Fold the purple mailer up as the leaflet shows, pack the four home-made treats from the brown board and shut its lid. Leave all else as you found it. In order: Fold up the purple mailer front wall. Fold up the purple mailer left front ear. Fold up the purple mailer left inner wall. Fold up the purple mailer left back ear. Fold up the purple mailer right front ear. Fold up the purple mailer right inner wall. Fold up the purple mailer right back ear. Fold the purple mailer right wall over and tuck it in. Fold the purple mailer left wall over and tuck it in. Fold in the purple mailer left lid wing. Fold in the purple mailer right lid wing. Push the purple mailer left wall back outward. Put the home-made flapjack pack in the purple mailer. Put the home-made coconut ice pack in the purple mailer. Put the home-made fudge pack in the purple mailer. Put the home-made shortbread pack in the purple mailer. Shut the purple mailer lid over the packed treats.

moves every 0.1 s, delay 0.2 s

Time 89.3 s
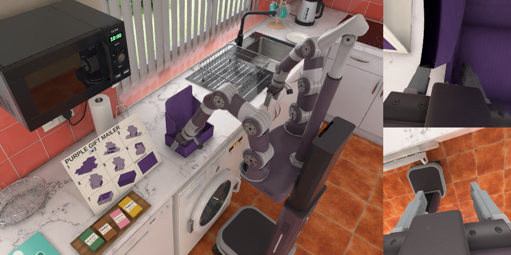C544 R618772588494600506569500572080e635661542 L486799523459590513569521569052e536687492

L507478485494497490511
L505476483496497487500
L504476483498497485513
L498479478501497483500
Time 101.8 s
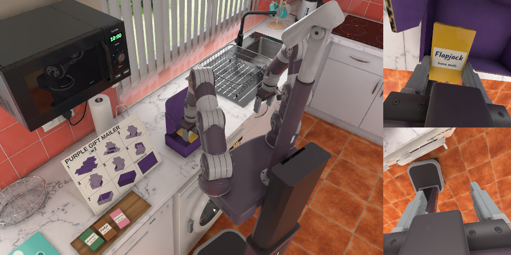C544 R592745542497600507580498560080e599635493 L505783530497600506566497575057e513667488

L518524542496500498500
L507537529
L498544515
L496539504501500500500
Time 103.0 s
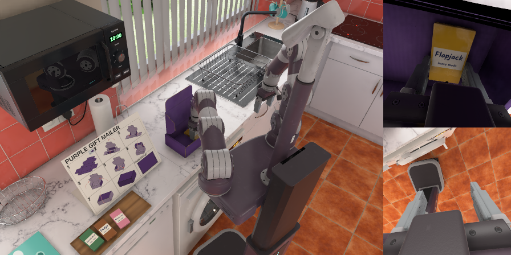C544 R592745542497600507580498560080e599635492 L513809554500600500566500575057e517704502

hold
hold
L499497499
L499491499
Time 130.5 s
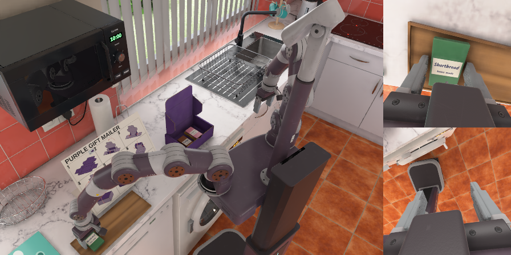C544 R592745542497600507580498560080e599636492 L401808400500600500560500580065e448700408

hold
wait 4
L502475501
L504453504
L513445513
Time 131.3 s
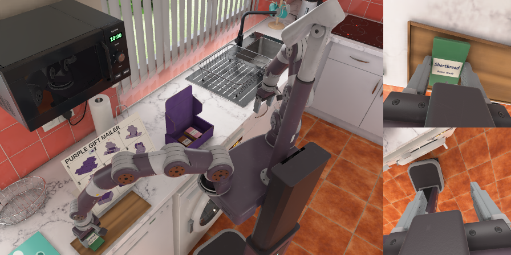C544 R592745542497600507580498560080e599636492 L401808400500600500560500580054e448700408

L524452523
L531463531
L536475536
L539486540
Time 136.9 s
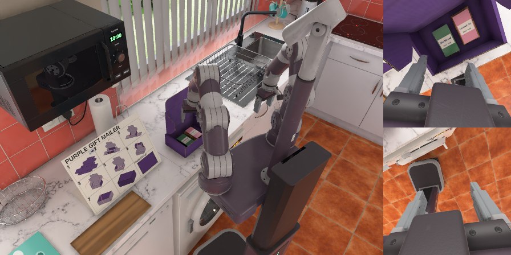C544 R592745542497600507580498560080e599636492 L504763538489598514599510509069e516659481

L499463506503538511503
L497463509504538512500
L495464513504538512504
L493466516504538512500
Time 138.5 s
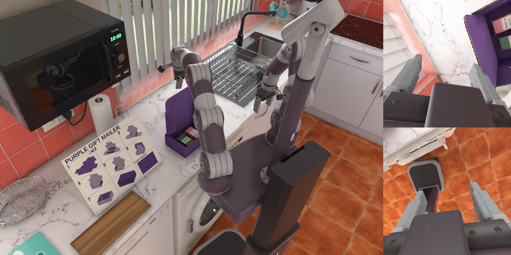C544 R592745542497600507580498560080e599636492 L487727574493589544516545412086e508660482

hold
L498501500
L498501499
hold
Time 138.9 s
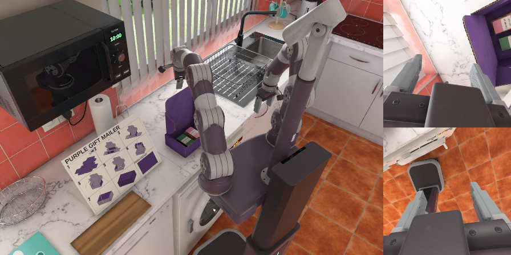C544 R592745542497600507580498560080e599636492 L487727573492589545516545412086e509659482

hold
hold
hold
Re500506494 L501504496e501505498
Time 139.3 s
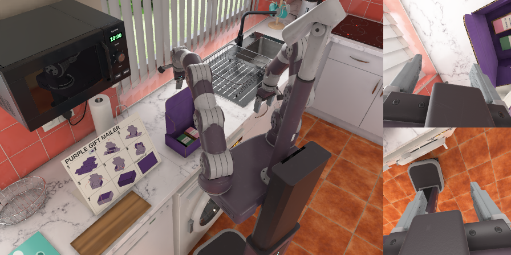C544 R592745542497600507580498560080e599636492 L487727573492589545516545412086e508659482

L502509494
L501510494
L500507497
hold
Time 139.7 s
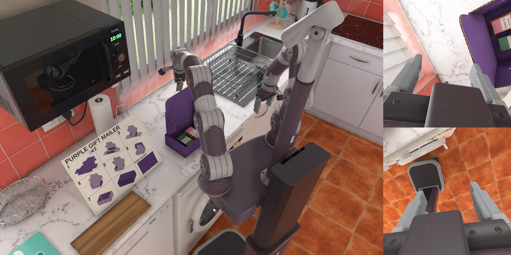C544 R592745542497600507580498560080e599638490 L487730572492589545516545412086e509661481

hold
hold
L503503497
L506505494500500501500
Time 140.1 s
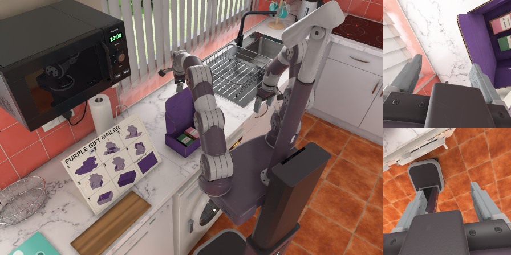C544 R592745542497600507580498560080e599637490 L487731572492589545516545412086e509661482

L509510490498498503500
L511516489496495505500
L511521488494493505500
L510525488494491504500
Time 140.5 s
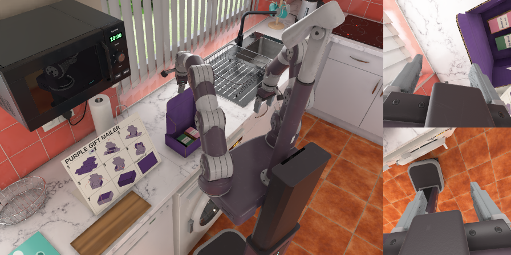C544 R592745542497600507580498560080e599637490 L490732570488590543516544412084e510659481

L508530489494490502500
L505531491495489501500
L504524491497488500500
L505521488498487499500
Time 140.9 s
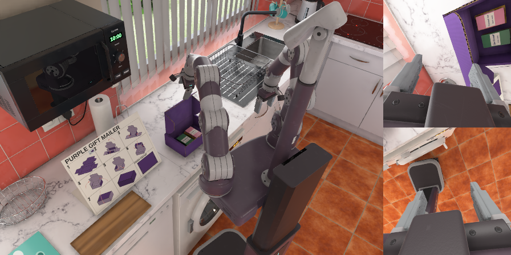C544 R593745542497600507580498560080e599638490 L495739564479593530526535410086e515660482

L506520487499488498500
L505519488500488497500
L503520489499488496500
L500521491498487495500
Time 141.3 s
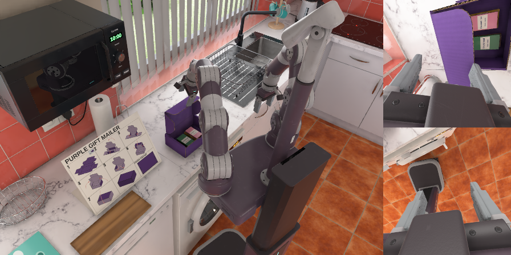C544 R592745542497600507580498560080e599638490 L497747560476594523541531415086e517663484

L497521493498487493500
L496519494498487493500
L497512495499492495500
hold
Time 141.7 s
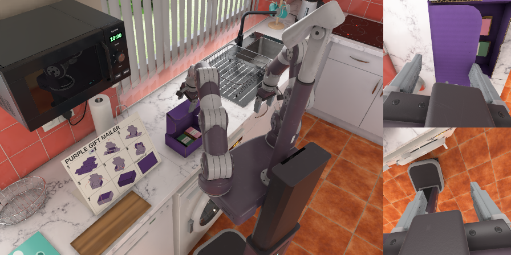C544 R592745542497600507580498560080e599637490 L497756557481597517559525423086e516666486

hold
L500500498
hold
hold
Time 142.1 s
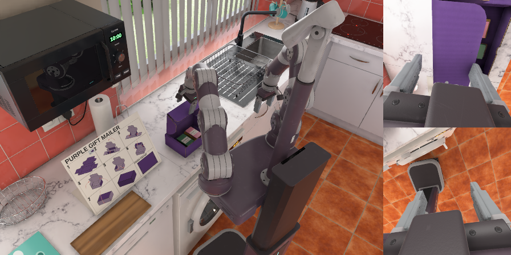C544 R592745542497600507580498560080e599637490 L497758556484597515564522426086e515667487

L500503494501493499488
L501506489502488499473
L505509487502491499500
L509511487
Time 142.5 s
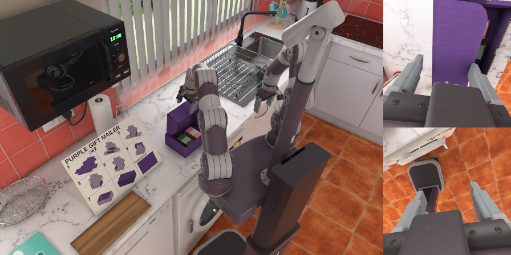C544 R592745542497600507580498560080e599637490 L497759555484598515569522431066e515667487

L511512487501499501500
L511512488502500503496
L510514488503500504500
L510515489504500504500
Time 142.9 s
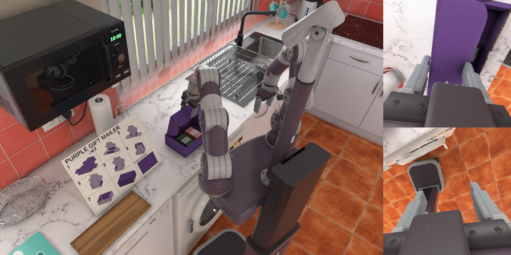C544 R592745542497600507580498560080e599637490 L501763550482597516572524435056e517666486

L509516489505500505500
L509516490505500506500
L508517490506500506500
L508516491506500506500
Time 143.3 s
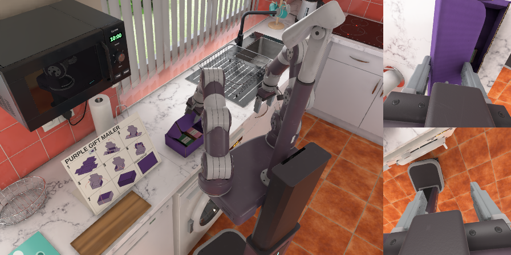C544 R592745542497600507580498560080e599637490 L505769546475594522570533437056e521665484

L505511494504500504500
L501504498502500502500
hold
L499500500
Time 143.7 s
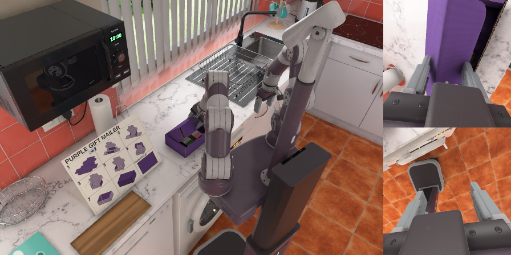C544 R593745542497600507580498560080e599637490 L508774543468591528567542439056e525667484

L499501499500500500490
L501506498503500503490
L503510497506500506490
L504512496507500507500
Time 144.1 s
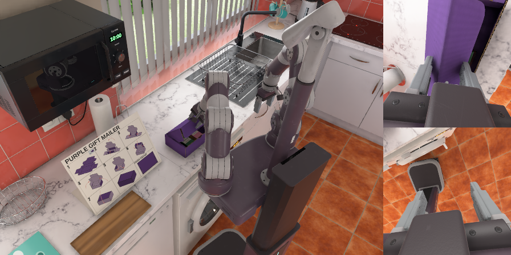C544 R592745542497600507580498560080e599637490 L508774543468590528567543440047e526667484

L505512496506500506497
L504512495506500506500
L504513496505500506500
L503513496505500505500
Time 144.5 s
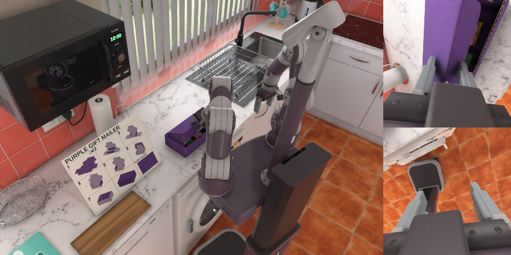C544 R592745542497600507580498560080e599637490 L510779542459584536563554444040e529673482

L503512496505500505500
L502508497
hold
hold
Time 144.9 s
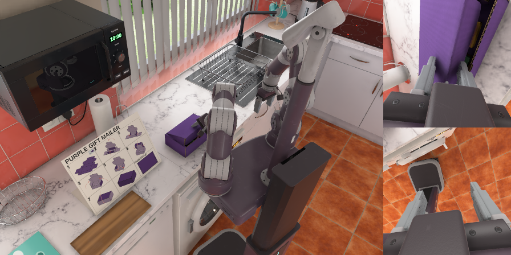C544 R592745542497600507580498560080e599637490 L512785541453578541558563448040e533679481

hold
L501499496492500492512
L502498494484499484500
L503497495481499480513
L505499495485500482500
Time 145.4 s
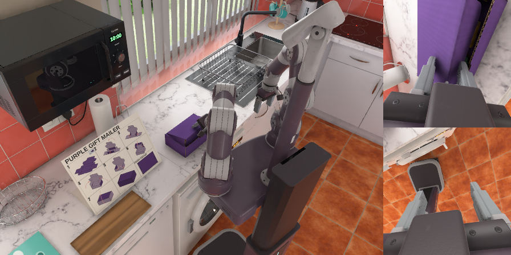C544 R592745542497600507580498560080e599637490 L512785540456581538560559446052e533679482

L508502494490500487500
L507507493
L504512494500500499500
L502514496502500502500
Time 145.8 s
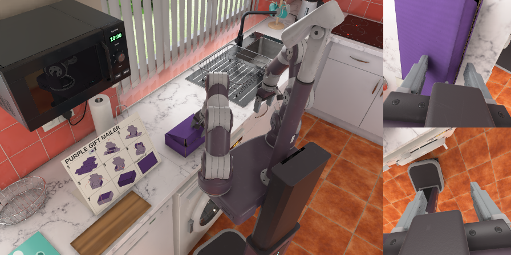C544 R592745542497600507580498560080e599637490 L514785538477595520572530437066e526672488

L501515497502500502500
L501515498
L500514498501500501500
L500510498
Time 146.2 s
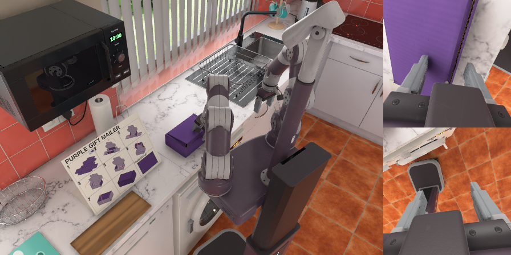C544 R592745542497600507580498560080e599637490 L516790537476595521572532438066e527676489

hold
hold
hold
L503483495
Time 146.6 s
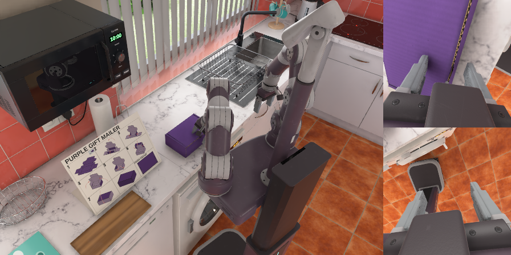C544 R592745542497600507580498560080e599637490 L516794537475594522571533438066e528679490

L507465491499500498510
L510455486497500496500
L511457479494500495510
L511461472493500494500
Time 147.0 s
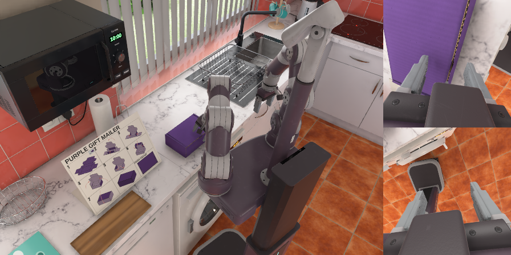C544 R592745542497600507580498560080e599638490 L517788536475595522571533438075e529673487

L511465467493500493509
L511472461494500493500
L511478460494500494500
L507487473496500496500
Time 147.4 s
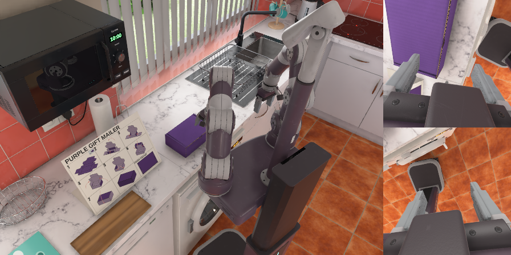C544 R592745542497600507580498560080e599637490 L522771526483598514573522436094e529658478

hold
L500499497
hold
hold
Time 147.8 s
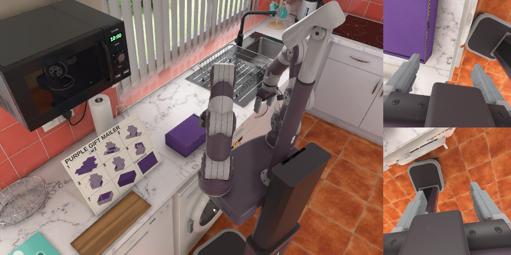C544 R592745542497600507580498560080e599637490 L526766516489599510575515435094e528651471

hold
hold
hold
hold
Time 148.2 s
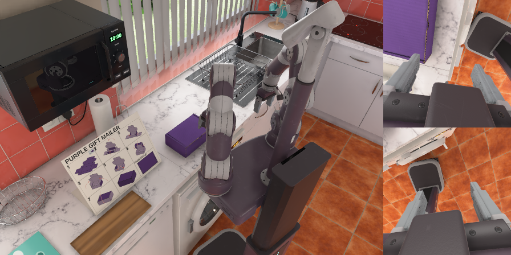C544 R592745542497600507580498560080e599637490 L526766516489599509575514435094e528651471

hold
hold
hold
hold
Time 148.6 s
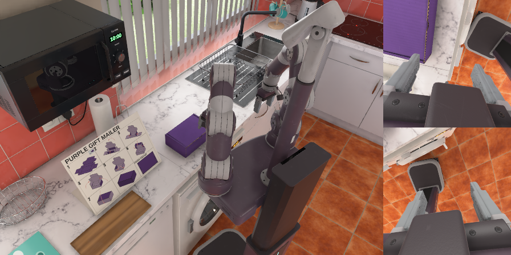C544 R592745542497600507580498560080e599637490 L526766516489599509575514435094e528651471

hold
hold
hold
hold
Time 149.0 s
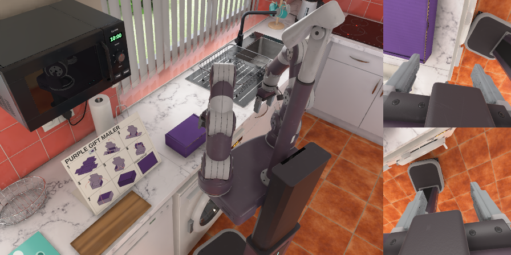C544 R592745542497600507580498560080e599637490 L526766515489599509575514435094e528651471

done
